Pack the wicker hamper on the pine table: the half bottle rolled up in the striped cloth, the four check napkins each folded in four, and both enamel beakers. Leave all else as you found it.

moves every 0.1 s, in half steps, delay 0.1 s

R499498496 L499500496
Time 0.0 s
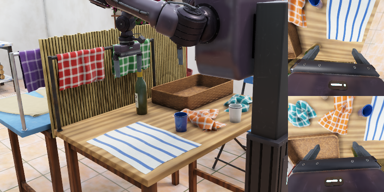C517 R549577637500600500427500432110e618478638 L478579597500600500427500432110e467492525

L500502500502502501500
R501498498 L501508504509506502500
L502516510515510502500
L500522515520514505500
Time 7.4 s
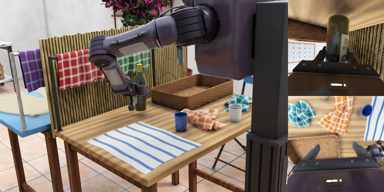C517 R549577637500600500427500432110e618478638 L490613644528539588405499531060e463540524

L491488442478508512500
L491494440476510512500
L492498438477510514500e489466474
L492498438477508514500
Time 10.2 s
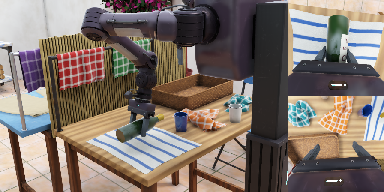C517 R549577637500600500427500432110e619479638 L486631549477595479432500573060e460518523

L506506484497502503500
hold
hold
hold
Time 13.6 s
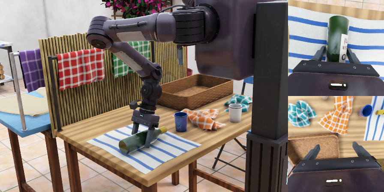C517 R549577637500600500427500432110e618479638 L488639547474594477432500573072e462525529

L503466497506500492504
L503446495511502487500
L504434491514502484500
L508438475516500483500e482456399
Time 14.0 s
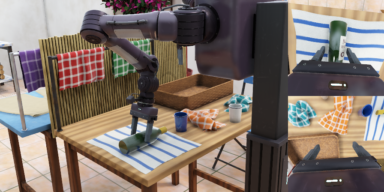C517 R549577637500600500427500432110e618479638 L488630546482597483432500574072e459520521

L512452460514500484487e487480379
L514476443513500486500e495518369
L515500430510500489469e508538362
L516512419508500490500e525542357
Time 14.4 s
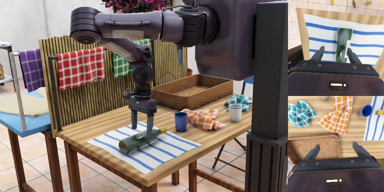C517 R549577637500600500427500432110e619479638 L491622537492599493432500574076e456516494

L518516419506500492463e542542357
R501498498 L520516425507500494500e559532367
L518522425507500494490e568508381
L515540438505500495500e555502418
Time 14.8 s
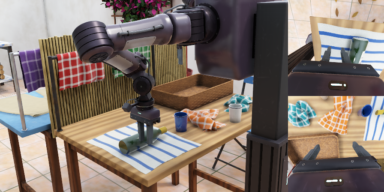C517 R549577637500600500427500432110e618478638 L495626519498600498432500574030e465524463

L515552455
L512546466
L509532477
L505516488
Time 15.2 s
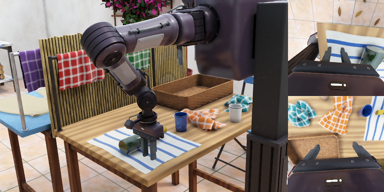C517 R549577637500600500427500432110e618479638 L497636510500600500432500574030e474525451

L503504495
hold
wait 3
L502500500
L502500501
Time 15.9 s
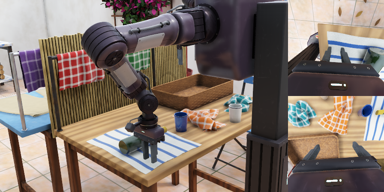C517 R549577637500600500427500432110e618479638 L498637509500600500432500574030e474525450

hold
hold
hold
R502498500
R505498503
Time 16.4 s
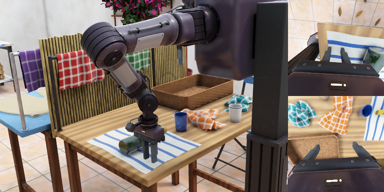C517 R549577637500600500427500432110e618479638 L498637509500600500432500574030e474525451

R509496510502502501500
R515494517502506501500
R521492524503508503500e521496495
R524490531505508503500e529494493
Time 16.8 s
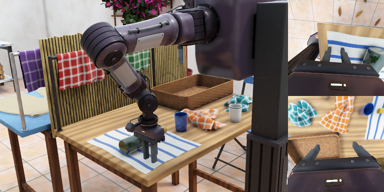C517 R550576639500600501425500434110e621479638 L498637509500600500432500574030e474525451

R530490536505510503500e535498493
R535490539503512505500e543500491
R541488539504512507500e551502489
R545490540506512507500e555506488
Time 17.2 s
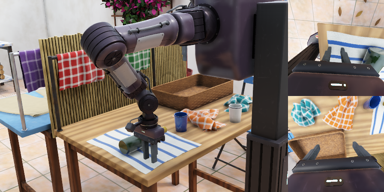C517 R557574647496600504420499440110e629478636 L498637509500600500432500574030e474525451

R549494539504514507500e554512486
R550496535502514508500e558516485
R549500529501514510500e560524485
R547508523499514511500e562528484
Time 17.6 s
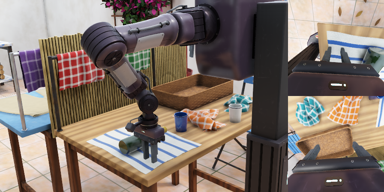C517 R567573656491599507415496448110e642481633 L498637509500600500432500574030e474525451

R543514514497512511500e561538486
R534518506495510514500e557548487
R526526495494506516500e552552487 L501500498
R509498494500500500500 B500500500
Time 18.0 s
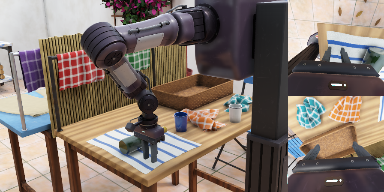C517 R574575660484598506411488455110e654488630 L498637510500600500432500574030e474525450

R507498494500500500500
hold
R503498497
hold
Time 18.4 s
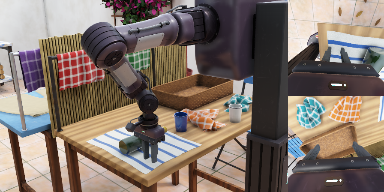C517 R575575660484599506411488455110e654488630 L498637509500600500432500574030e474525450

L500496500502500500500
L501490506505500495500
L501480512510498489500
L497470519515496486500
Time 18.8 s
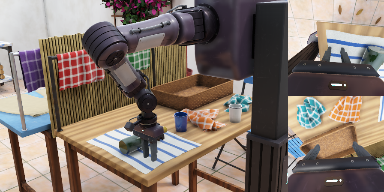C517 R575575660484599506411488455110e654488630 L498635511503600502432501573030e475525449

L496462526520496480500e536488462
L497458530521498478500e530486472
L499460527522498480500e528490474
L497462530524496479500e524492479
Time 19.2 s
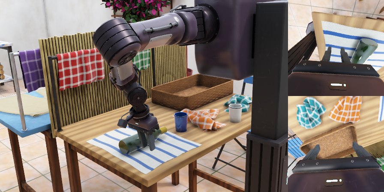C517 R575575660484599506411488455110e654488630 L497627517518597517431500572030e483522441

L501468527523496478500e521496486
L502474524524496479500
L504476524524496481500
L504478524524496479500
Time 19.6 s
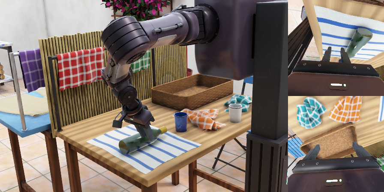C517 R575575660484599506411488455110e654488630 L497620524532588534428499570030e489521437

L504480524524496479500
L504480524522496480500
L504480524522496482500
L504478524524496481500
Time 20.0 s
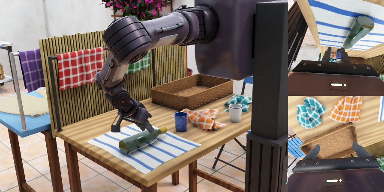C517 R575575660484599506411488455110e654488630 L497616530544575550426499567030e490521436

L505478521524496479500
L504478522524496479500
L502478522524496481500
L504478522524496479500
